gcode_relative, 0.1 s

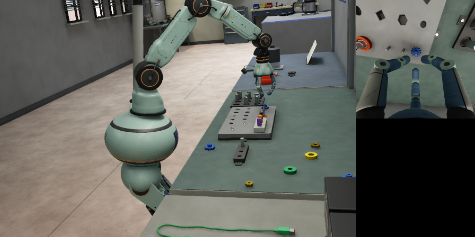R 516 80 89, -1 0 -100, 64 77 0, 28, tips 0 -22 146, 19 11 146, -19 11 146. Base. Camera 30 -1770 572, 3 96 -29, 99 -7 -11

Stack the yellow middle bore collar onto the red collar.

G91 G1 X0.0 Y0.0 Z0.0 A0.0 B0.0 C0.0 S28.5
M100 (base) 0.1 -2.3 -0.1
